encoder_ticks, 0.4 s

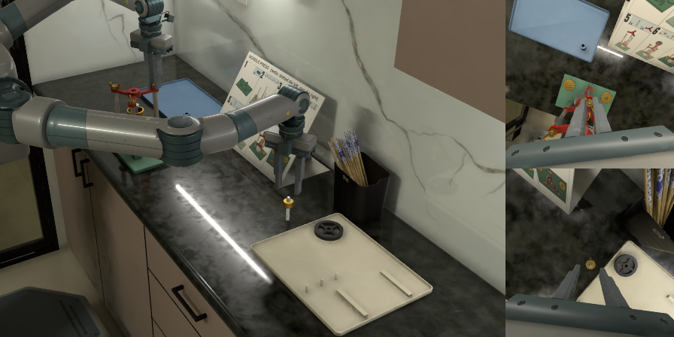R joints 92 53 -91 65 91 -90 -18, 696 -520 115, 0 1 -100, 50 -87 -1, 47. L joints 108 23 -96 101 -74 88 -74, 575 57 223, 0 0 -100, 49 -87 0, 16. Torso joints 668. Base. Camera -242 -1807 1140, 46 72 -52, 85 -53 1
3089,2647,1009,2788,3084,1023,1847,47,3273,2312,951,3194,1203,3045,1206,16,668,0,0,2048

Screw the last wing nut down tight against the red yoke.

3089,2647,1009,2788,3085,1023,1847,47,3264,2311,963,3190,1199,3056,1100,0,668,0,0,2048
